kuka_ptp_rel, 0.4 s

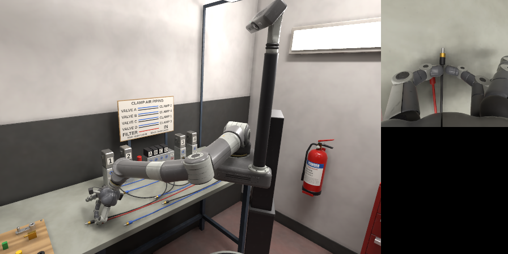R joints -81 94 -76 96 -37 -71 -146, 647 391 16, 41 31 -86, 73 -68 10, 3, tips 0 -14 155, 30 125 157, 0 12 160, -30 124 157. Torso joints 882. Base. Camera -35 1106 720, 29 -92 -27, -95 -30 2

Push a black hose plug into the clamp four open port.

PTP_REL {A1 -0.03, A2 -0.03, A3 0.00, A4 0.08, A5 0.02, A6 -0.02, A7 -0.03}
GRIP(0.0)
SET_thumb({thumb_x 0.0, thumb_y 4.5, thumb_z 0.2})
SET_middle({middle_x 0.0, middle_y -2.4, middle_z 0.1})
